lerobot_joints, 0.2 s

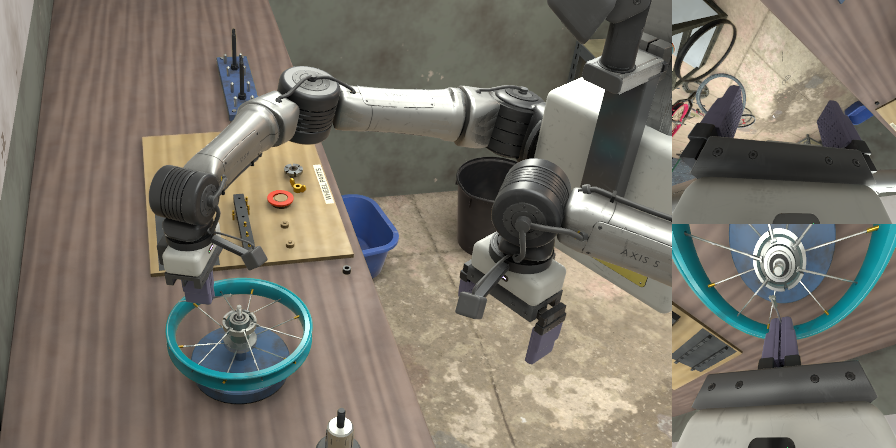R joints 101 33 -100 60 -76 92 -100, 663 -279 982, -4 5 -100, 79 61 0, 0. L joints 122 32 -98 94 118 -97 62, 500 136 1140, 0 0 -100, 0 -100 0, 94. Torso joints 224. Base. Camera 1157 561 1830, -54 -60 -60, -77 64 5
{"right_j1.pos": 101.2, "right_j2.pos": 32.5, "right_j3.pos": -99.8, "right_j4.pos": 60.3, "right_j5.pos": -76.1, "right_j6.pos": 92.4, "right_j7.pos": -100.2, "right_grip.pos": 0, "left_j1.pos": 122.3, "left_j2.pos": 32.0, "left_j3.pos": -98.1, "left_j4.pos": 94.1, "left_j5.pos": 117.9, "left_j6.pos": -97.3, "left_j7.pos": 62.0, "left_grip.pos": 100, "t1.pos": 223.7, "forward.pos": 0.0, "left.pos": 0.0, "turn_left.pos": 0.0}

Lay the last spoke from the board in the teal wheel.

{"right_j1.pos": 100.9, "right_j2.pos": 30.4, "right_j3.pos": -99.2, "right_j4.pos": 57.7, "right_j5.pos": -75.7, "right_j6.pos": 93.5, "right_j7.pos": -105.8, "right_grip.pos": 0, "left_j1.pos": 122.3, "left_j2.pos": 32.0, "left_j3.pos": -98.1, "left_j4.pos": 94.1, "left_j5.pos": 117.9, "left_j6.pos": -97.3, "left_j7.pos": 62.1, "left_grip.pos": 100, "t1.pos": 223.7, "forward.pos": 0.0, "left.pos": 0.0, "turn_left.pos": 0.0}
